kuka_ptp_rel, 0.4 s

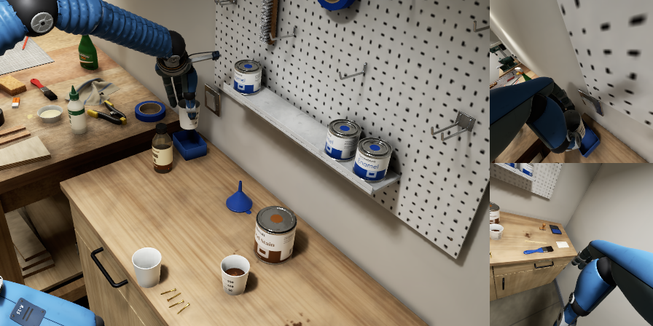R joints 147 3 42 117 88 40 -74, 600 4 304, 0 0 -100, 100 0 0, 154, tips 26 -17 196, 37 167 199, 7 168 200, -22 168 194. L joints 121 38 -34 58 -28 -37 88, 566 1038 183, 15 4 -99, 34 -94 2, 60, tips 27 -32 198, 37 -118 200, 7 -118 199, -22 -113 194. Torso joints 378. Camera 891 -433 1096, -7 79 -60, 99 13 5

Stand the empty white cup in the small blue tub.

R: PTP_REL {A1 0.05, A2 0.08, A3 -0.03, A4 0.12, A5 -0.10, A6 -0.02, A7 0.09}
L: PTP_REL {A1 -3.72, A2 0.68, A3 1.08, A4 -1.39, A5 1.11, A6 1.50, A7 0.52}
L: GRIP(45.2)
